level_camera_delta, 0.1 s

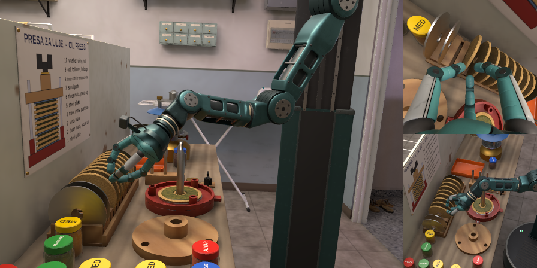R -196 269 805, -70 71 1, -2 -3 100, 22, tips 0 -19 153, 16 9 152, -17 10 152. Base. Camera 374, 1 20 98, 100 -4 0

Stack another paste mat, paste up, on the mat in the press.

R497504500497503501500t500500499i500500500m500500500 B500500500
